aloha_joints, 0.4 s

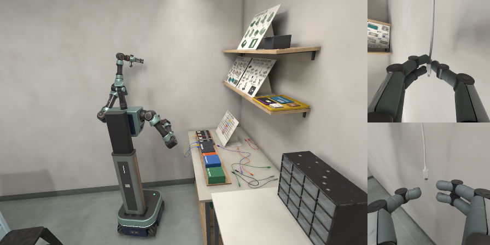R joints -14 35 132 85 -42 45, 455 -125 1045, 57 81 -14, 82 -58 0, 23, tips 0 -21 129, 12 20 131, -12 20 131. L joints 133 -16 41 32 -96 -84, 493 -76 1718, 71 -64 -30, 67 74 0, 3, tips 0 11 145, 12 -7 147, -12 -10 146. Torso joints 701. Base. Camera -1553 -856 1800, 92 17 -35, 15 -99 -8
[2.328, -0.281, 0.720, 0.559, -1.674, -1.465, 0.02, 0.000, 0.011, 0.145, 0.012, -0.007, 0.147, -0.012, -0.010, 0.146, -0.241, 0.606, 2.308, 1.488, -0.727, 0.779, 0.19, 0.000, -0.021, 0.129, 0.012, 0.020, 0.131, -0.012, 0.020, 0.131, 0.701, 0.000, 0.000, 0.000]

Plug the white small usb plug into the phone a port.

[2.329, -0.283, 0.723, 0.559, -1.676, -1.463, 0.00, 0.000, -0.001, 0.140, 0.012, 0.003, 0.143, -0.012, 0.001, 0.142, -0.002, 0.242, 2.180, 1.325, -1.158, 0.774, 0.19, 0.000, -0.020, 0.129, 0.012, 0.020, 0.131, -0.012, 0.019, 0.131, 0.701, 0.000, 0.000, 0.000]
